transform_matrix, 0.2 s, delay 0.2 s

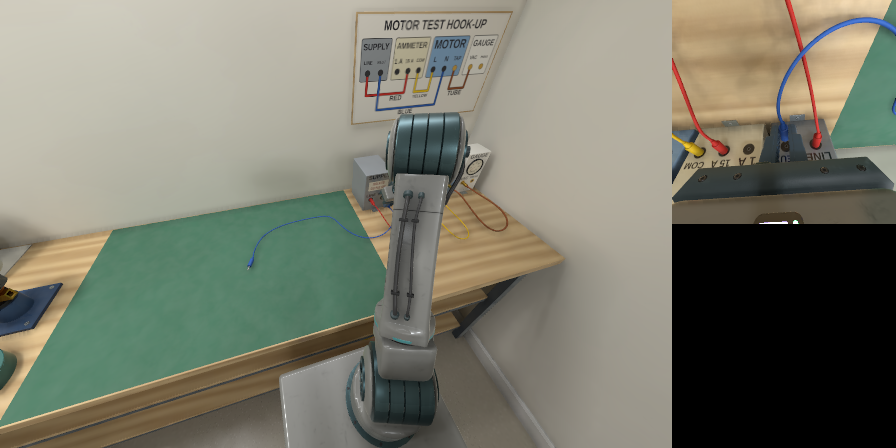R 593 -262 63, 50 -1 -87, 1 100 0, 11. Base. Camera 2 126 608, 69 -21 -69, -29 -96 0
matrix: -0.867 0.013 0.498 0.593 0.010 1.000 -0.009 -0.262 -0.498 -0.002 -0.867 0.063; gripper: 0.011
base: 0.000 0.000 0.000

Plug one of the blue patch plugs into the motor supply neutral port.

matrix: -0.876 0.013 0.481 0.604 0.008 1.000 -0.012 -0.261 -0.481 -0.006 -0.877 0.063; gripper: 0.000
